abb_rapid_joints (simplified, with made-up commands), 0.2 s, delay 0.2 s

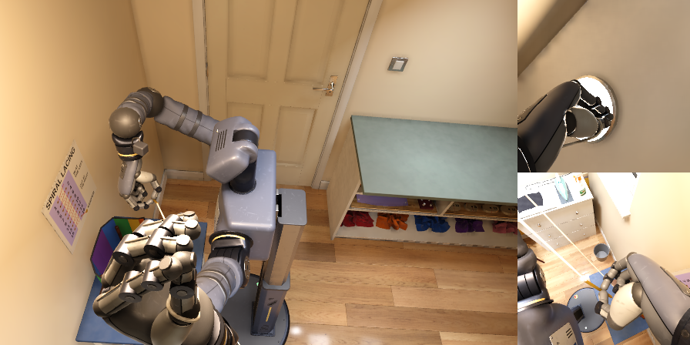R joints 115 6 -58 90 121 -94 66, 276 108 751, -59 4 -81, 61 68 -40, 0, tips 18 37 106, 20 52 108, 7 44 68, -10 41 60, -21 40 54. L joints 163 40 -21 33 83 -44 139, 86 548 1366, -38 -6 92, -91 20 -36, 0, tips 13 -45 124, 22 -50 125, 4 -49 126, -13 -47 121, -28 -49 110. Torso joints 922. Base. Camera 46 649 1600, -4 -61 -79, -100 -3 7
T_ROB_R: MoveAbsJ [115.5,5.6,-57.6,89.6,121.1,-94.4,66.5], v10, fine, tool0;
T_ROB_R: g_MoveTo 0.0;
T_ROB_R: Set_thumb [17.7,37.3,106.0];
T_ROB_R: Set_index [19.6,52.1,108.0];
T_ROB_R: Set_middle [6.7,44.2,67.8];
T_ROB_R: Set_ring [-9.8,41.2,59.9];
T_ROB_R: Set_little [-21.2,40.1,54.3];
T_ROB_L: MoveAbsJ [163.1,40.1,-21.0,32.7,83.4,-44.5,139.1], v10, fine, tool0;
T_ROB_L: g_MoveTo 0.0;
T_ROB_L: Set_thumb [13.5,-44.7,123.9];
T_ROB_L: Set_index [21.6,-50.2,125.5];
T_ROB_L: Set_middle [4.0,-49.0,125.6];
T_ROB_L: Set_ring [-12.9,-46.9,121.2];
T_ROB_L: Set_little [-28.0,-48.8,109.6];
Set_torso [922.4];
Set_base [0.0,0.0,0.0];

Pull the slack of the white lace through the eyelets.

T_ROB_R: MoveAbsJ [115.4,5.6,-57.6,89.6,121.1,-94.4,66.4], v10, fine, tool0;
T_ROB_R: Set_thumb [17.8,40.1,104.6];
T_ROB_R: Set_index [20.0,49.1,106.2];
T_ROB_R: Set_middle [6.7,44.2,67.9];
T_ROB_R: Set_ring [-9.9,41.1,60.0];
T_ROB_R: Set_little [-20.9,40.1,54.3];
T_ROB_L: MoveAbsJ [165.9,38.7,-20.8,27.8,83.8,-44.9,135.8], v100, fine, tool0;
T_ROB_L: g_MoveTo 0.5;
T_ROB_L: Set_thumb [16.5,-55.0,120.3];
T_ROB_L: Set_index [20.4,-42.7,122.5];
T_ROB_L: Set_middle [4.4,-46.2,123.8];
T_ROB_L: Set_ring [-12.9,-46.7,121.1];
T_ROB_L: Set_little [-28.0,-49.0,109.7];
Set_base [-0.1,0.0,0.0];
